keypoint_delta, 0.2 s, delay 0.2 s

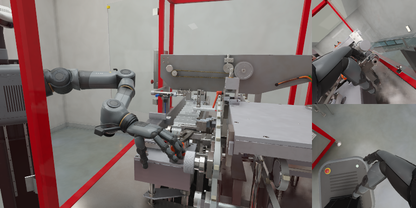R -761 875 682, 43 69 58, -3 65 -76, 96, tips 17 -13 122, 29 106 124, 6 107 125, -18 107 121. L 13 292 531, 44 87 -22, -76 49 43, 96, tips 17 13 122, 29 -106 123, 6 -107 125, -18 -109 120. Camera 1356, 0 23 97, 100 -1 0

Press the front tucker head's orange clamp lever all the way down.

R501500499501500501500500501 L498516502505499499504494502i500500500m500500500r500503501
